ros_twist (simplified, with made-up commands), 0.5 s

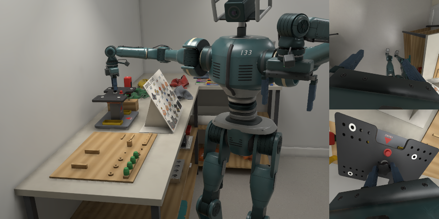R 73 -745 213, -1 1 -100, 57 82 0, 35. L 476 325 392, 0 0 -100, 0 -100 0, 110. Base. Camera 1353 554 673, -76 -56 -32, -58 81 -4

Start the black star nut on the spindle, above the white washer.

right_twist: {linear: {x: 0.000, y: 0.000, z: 0.000}, angular: {x: 0.00, y: 0.00, z: -0.01}}
right_gripper: {position: 0.045}
left_twist: {linear: {x: 0.000, y: 0.000, z: 0.000}, angular: {x: 0.00, y: 0.00, z: 0.00}}
left_gripper: {position: 0.110}
cmd_vel: {linear: {x: 0.000, y: 0.000}, angular: {z: 0.000}}
